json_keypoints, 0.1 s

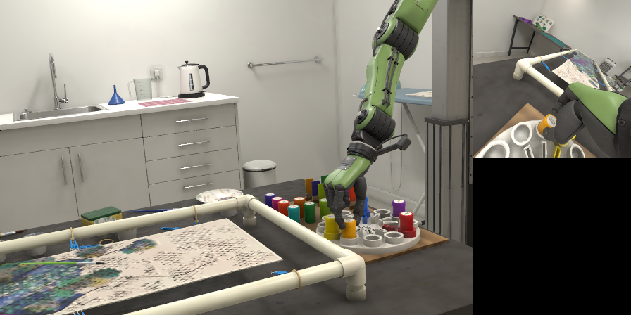R 359 -618 69, 10 -4 -99, 35 -94 7, 14, tips 15 26 124, 15 65 125, 6 45 63, -10 42 56. Base. Camera 1370 -1036 450, -96 18 -21, 20 98 -7
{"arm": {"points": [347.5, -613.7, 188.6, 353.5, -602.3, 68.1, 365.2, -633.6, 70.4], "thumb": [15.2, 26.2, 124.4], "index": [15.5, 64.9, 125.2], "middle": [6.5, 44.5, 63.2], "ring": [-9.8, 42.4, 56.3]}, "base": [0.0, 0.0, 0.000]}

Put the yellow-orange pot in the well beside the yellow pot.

{"arm": {"points": [346.7, -613.9, 186.6, 355.2, -609.0, 66.6, 362.3, -627.7, 68.0], "thumb": [16.3, 33.2, 123.4], "index": [16.5, 58.9, 124.2], "middle": [6.5, 44.6, 63.2], "ring": [-9.7, 42.4, 56.2]}, "base": [-0.2, 0.0, -0.001]}
